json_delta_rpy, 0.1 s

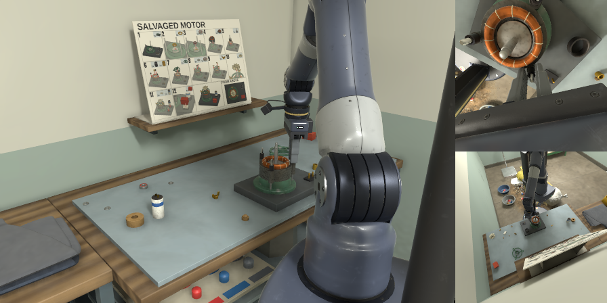R 301 -391 119, 1 0 -100, 51 -86 1, 16. Base. Camera -30 577 514, 46 -82 -35, -87 -49 0

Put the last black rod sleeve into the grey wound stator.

{"arm": {"position": {"x": 0.2, "y": -0.4, "z": -0.5}, "grip": 0.19}}
